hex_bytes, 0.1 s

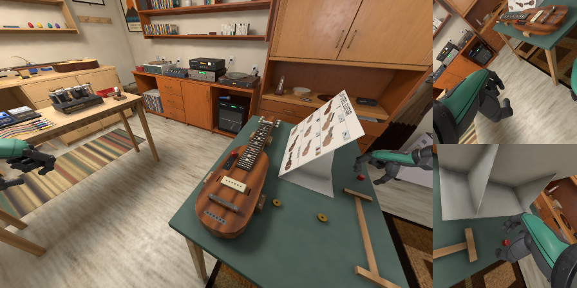R 555 413 349, -1 100 1, -30 -1 95, 46, tips 15 16 125, 24 77 125, 6 78 125, -10 40 66, -22 39 59. L -450 287 229, 0 100 0, -68 0 -73, 13, tips 17 -27 106, 17 -67 108, 6 -43 74, -10 -40 66, -21 -39 59. Base. Head 0 30. Camera 1292, 0 61 79, 100 0 0

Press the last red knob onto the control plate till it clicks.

78783983280780683383D800800800800800800800800800800800800800800800800800800800800800DD4800800800800800800800800800800800800800800800800800800800800
